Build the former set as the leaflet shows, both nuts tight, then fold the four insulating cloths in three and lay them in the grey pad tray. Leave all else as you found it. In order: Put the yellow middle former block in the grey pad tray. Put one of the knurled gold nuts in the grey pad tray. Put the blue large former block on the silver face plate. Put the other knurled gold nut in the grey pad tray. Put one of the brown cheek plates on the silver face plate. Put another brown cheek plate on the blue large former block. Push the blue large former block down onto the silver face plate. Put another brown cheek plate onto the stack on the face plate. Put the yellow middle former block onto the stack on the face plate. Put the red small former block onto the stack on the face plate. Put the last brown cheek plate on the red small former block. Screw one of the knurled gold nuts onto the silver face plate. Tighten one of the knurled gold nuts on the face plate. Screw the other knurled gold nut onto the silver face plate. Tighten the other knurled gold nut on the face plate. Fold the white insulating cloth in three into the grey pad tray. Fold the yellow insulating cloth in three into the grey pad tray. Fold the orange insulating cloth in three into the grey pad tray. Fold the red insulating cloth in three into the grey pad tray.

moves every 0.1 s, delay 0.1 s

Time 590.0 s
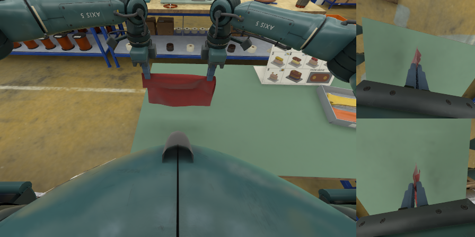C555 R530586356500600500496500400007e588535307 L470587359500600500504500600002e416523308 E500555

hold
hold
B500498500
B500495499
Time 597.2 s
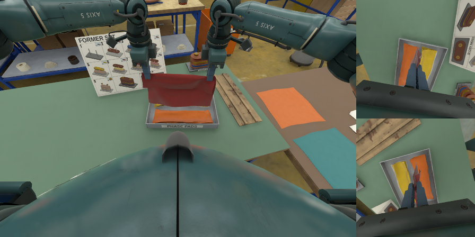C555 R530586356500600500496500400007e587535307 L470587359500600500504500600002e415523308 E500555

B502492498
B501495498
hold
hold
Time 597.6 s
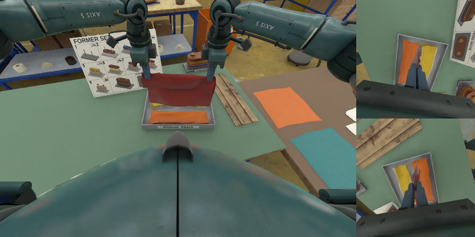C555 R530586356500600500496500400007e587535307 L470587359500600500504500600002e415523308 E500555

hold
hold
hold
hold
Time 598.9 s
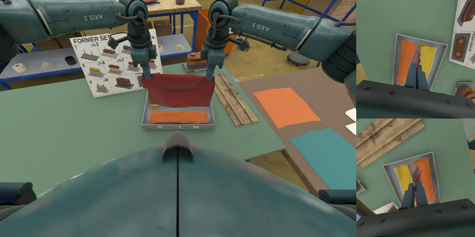C555 R529589359500600500497500400007e586535308 L470589361500600500503500600002e416525309 E500555

R499509512 L498510509
R500510511501499500500 L498511508501499500500
R499511509 L499512507
R500513507 L500512505
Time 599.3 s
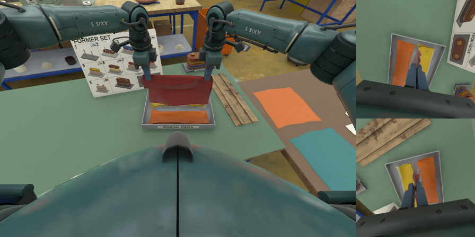C555 R529593364500600500499500400007e582537309 L469594365500600500501500600002e419528310 E500555

R500514505 L500512504
R500511503 L500510504
R500507502 L500507503
L500503501
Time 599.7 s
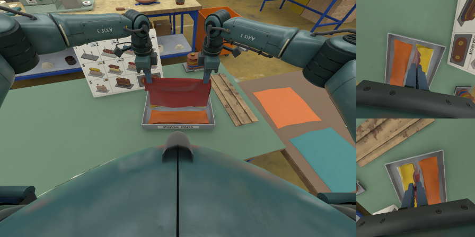C555 R529598366500600500499500400007e580540310 L469599367500600500501500600002e420530310 E500555

hold
hold
R501500500 L500500499
R501502497499500500500 L500502497499500500500
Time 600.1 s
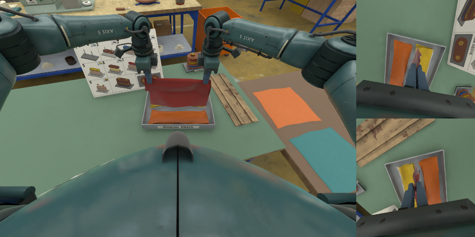C555 R529599366500600500499500400007e580540310 L469599367500600500501500600002e421531311 E500555

R500505494 L500505494
R500508490499500500500 L500507490499500500500
R500509488498500500500 L499509487498500500500
R500509487 L499509487
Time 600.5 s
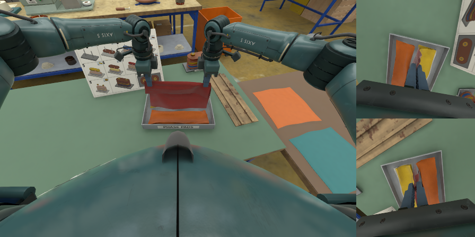C555 R529601363500600499499499400007e581541309 L469602363500600499501501600002e419532310 E500555

R500509487498500500500 L500510487498500500500
R500509487498500500500 L500510487498500500500
R500510487498500500500 L500510487498500500500
R500510487498500500500 L500509487498500500500
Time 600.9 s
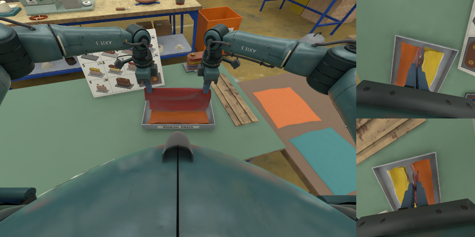C555 R529605357500600496499496400007e584543308 L469606358500600496501504600002e416533309 E500555

R500510487 L500510487498500500500
R500510487499500500500 L500510488
R500510488498500500500 L500510488499500500500
R500510488 L500510488
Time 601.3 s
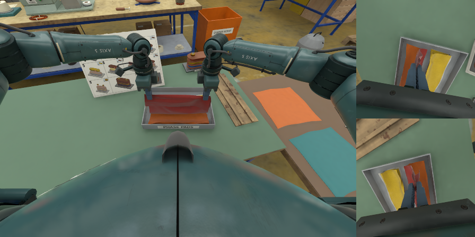C555 R529610351500600494499494400007e587546307 L469611352500600494501506600002e414535309 E500555

R500510488499500500500 L500510488499500500500
R500510488 L500510488498500500500
R500510488499500500500 L499510488
R500510487 L499510487499500500500
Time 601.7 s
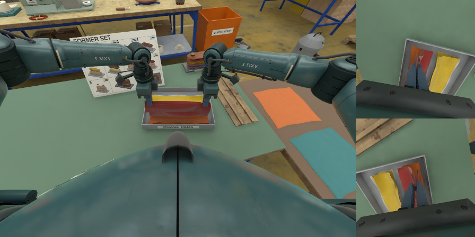C555 R529614346500600492499492400007e589548306 L469615347500600492501508600002e412537308 E500555

R500510488499500500500 L500510488499500500500
R500510488498500500500 L501510488
R500510488 L500510488499500500500
R500508490 L500508490
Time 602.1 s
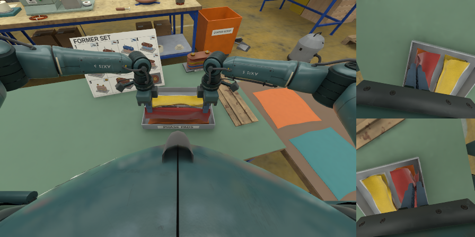C555 R529619341500600490499490400007e590550304 L469620341500600491501509600002e411538307 E500555

R500505493 L500505494499500500500
L500502497
hold
hold
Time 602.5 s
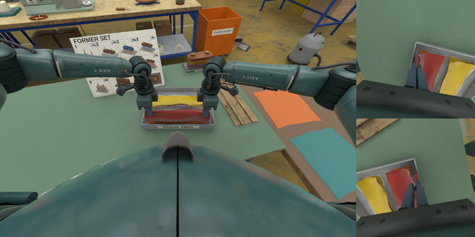C555 R529621338500599490499490401007e592552304 L469621339500599490501510599002e410540307 E500555

R500500500
hold
R500501501 L500501500
R501504502499499500500 L501504500499499500500
R502506504499498500500 L501508501499498500500
R502508507499497500500 L502509504499498500500e507503503
R502509509498498500500 L502509507498498500500
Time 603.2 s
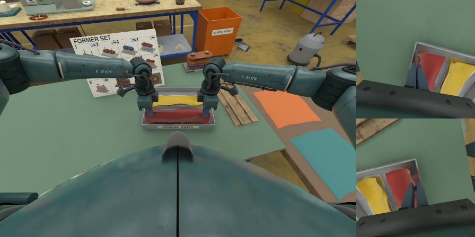C555 R529622339500599489500489401007e591552304 L469623339500599489499511599002e411541307 E500555

R501509511 L501508509
R500508511499500500500 L500508510498500500500
R499507511499500500500 L500507511
R499507512498500500500 L500506511499500500500
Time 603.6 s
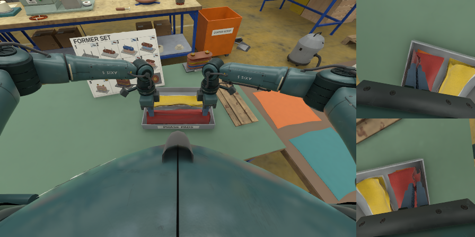C555 R530626344500599487503487401007e587554305 L470627342500599486497514599002e415543308 E500555

R500507512 L499507511499500500500
R500508511499500499500 L499508511498500500500
R500509510499500499500 L500509510
R500509510499500500500 L500510509499500500500
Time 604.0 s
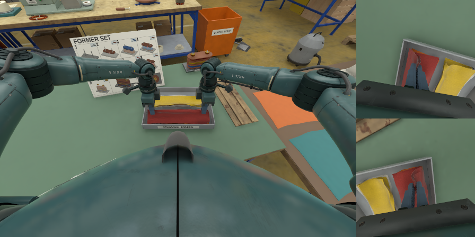C555 R530629349500599484503484401007e582556307 L469630347500599484497516599002e419546309 E500555

R500510510499500500500 L500510510499500500500
R500510510499500500500 L500509510499500500500
R500510509499500500500 L500510509499500500500
R500510509499500500500 L500510508499500500500
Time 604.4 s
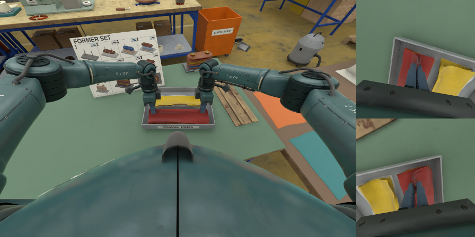C555 R529634353500598482503482402007e576558308 L469635352500598482497518598002e424550310 E500555

R500511508499500500500 L499511508499500500500
R500510507499500500500 L499510507499500500500
R500507506 L500507505
R500505504 L500504503
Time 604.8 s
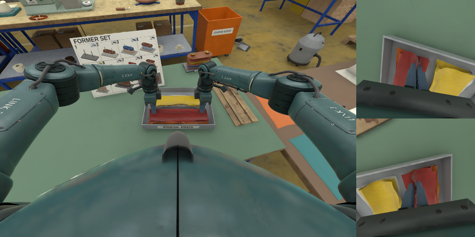C555 R529638357500598480503480402007e570561308 L469639355500598480497520598002e429554310 E500555

L500502501500500500500
hold
L500500500
hold
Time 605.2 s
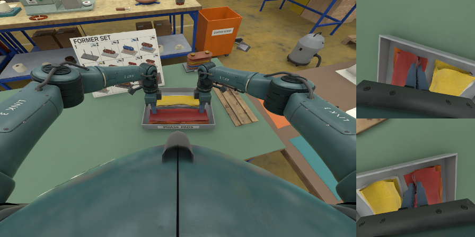C555 R529640358500598480503480402007e568561308 L469640356500598480497520598002e431555311 E500555

R500500500499500500510 L500500500500500500515
hold
hold
hold
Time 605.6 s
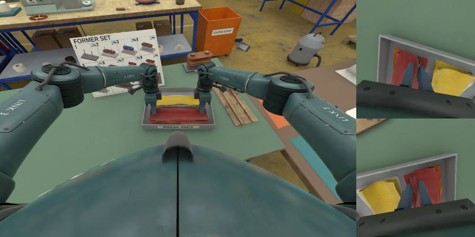C555 R529640358500598479503479402017e567561308 L469640356500598480497520598017e431555310 E500555

hold
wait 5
R499496504 L500496504
R499491507 L500491507
R499486509502500500500 L500486509501500500500
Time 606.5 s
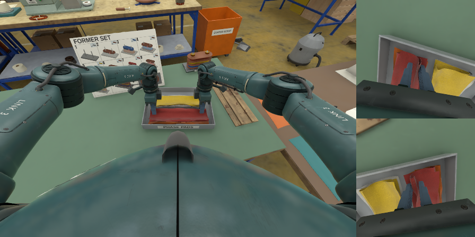C555 R529639358500598479503479402017e566561309 L469640357500598480497520598017e431555311 E500555

R500482511504500500500 L499483510503500500500
R501480510507500500500 L499481509506500500500
R500479507509500500500 L500480507508500500500
R501479502509500500500 L500480503509500500500
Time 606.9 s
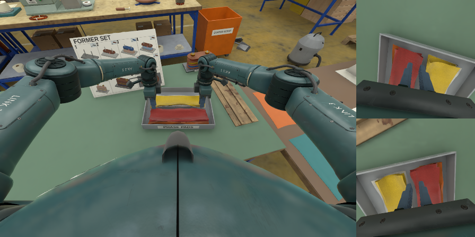C555 R529632362500599485503485401017e569557310 L469633361500599485497515599017e429551311 E500555

R501481497509500500500 L499481500509500501500
R501483493508501500500 L499482495509501501500
R502482489508501501500 L500482491508501500500
R502483487508501501500 L500482490508501500500
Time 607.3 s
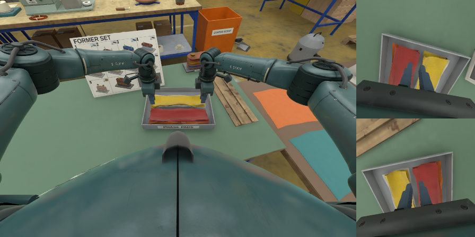C555 R529624362500600498503498400017e580552308 L469625361500600497497503600017e421543310 E500555

R502483487507501500500 L500483490508501500500
R502483488507501500500 L499483489508501500500
R502484488507501500500 L499483490507501500500e485482493
R501487491506501500500 L500487492505501500500
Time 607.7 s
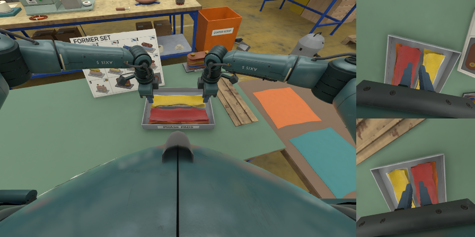C555 R530615356500599511501511401017e590547305 L469616356500599511499489599017e412536308 E500555

R501491494504501500500 L500491495504501500500
L500496498
R500499499 L500499499
hold
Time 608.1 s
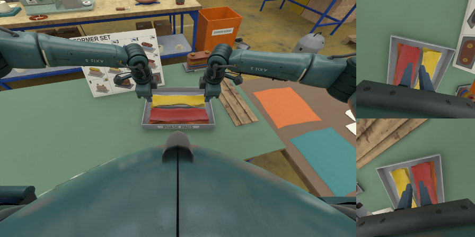C555 R531611353500598518499518402017e594545304 L469612353500598518500482598017e409531306 E500555

hold
R505496493499500500540 L495496494499500500540
R510491486498500500540 L490491486498500500540
R515486479498500500540 L484485478498500500540
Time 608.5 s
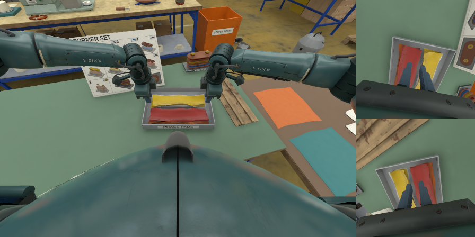C555 R532610351500599517499517401021e595545303 L467610351500599517501483599024e408531305 E500555

R518483473497500500540e523489486 L481482473497500500540
R520482471496500500540e524487484 L479481471497499500540
R519482472496500500540 L480482471497500500540
R520482471496500500540 L480483471496500500540
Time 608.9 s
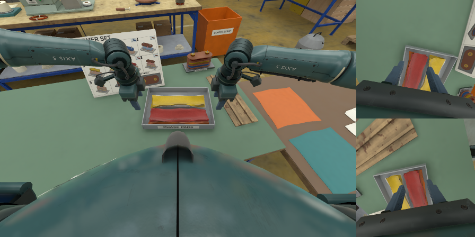C555 R540603340500599512499512401057e605541297 L459603340500599513500487599060e398527299 E500555

R520482471497500500540 L480481471496500500540
R520483471497500500539 L480481471496500501536
R520482472496500500500 L479482471496500501500
R519482472496500500500 L479482472496500500500
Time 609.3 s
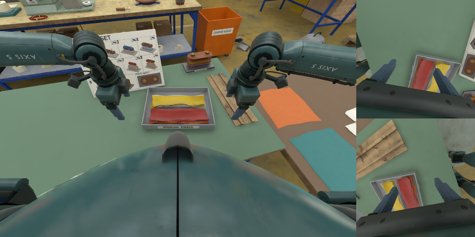C555 R549595327500600508500508400093e615537288 L450595327500600508500492600096e387523289 E500555

R519482472496500500500 L479482472496500500500
R519482472496500500500 L480482471496500500500e482496472
R519483472496500500500 L481482472497500501500
R516486478 L484486478497500501500
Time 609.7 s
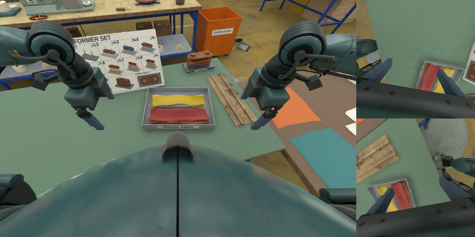C555 R558586314500600503500503400110e623534277 L441586314501600503500497600109e378522277 E500555

R511491485498500499500 L489491485
R505495494 L495496493
hold
hold
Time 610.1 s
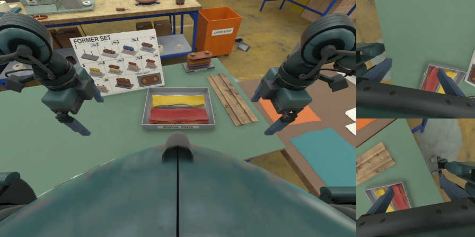C555 R562583309500600500500500400110e627533270 L437583308500600501500499600109e373523269 E500555

R500501500
hold
hold
hold
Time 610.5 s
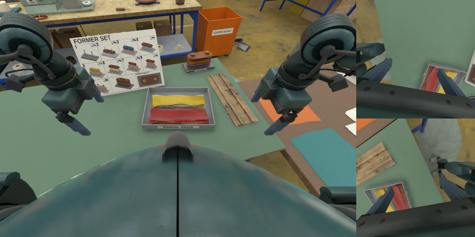C555 R562583309500600500500500400110e627533270 L437583309500600500500500600109e373523269 E500555

hold
hold
hold
hold
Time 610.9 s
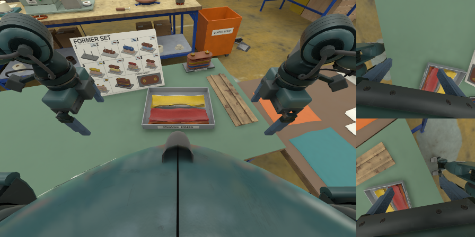C555 R562583309500600500500500400110e627533270 L437583309500600500500500600109e373523269 E500555

done
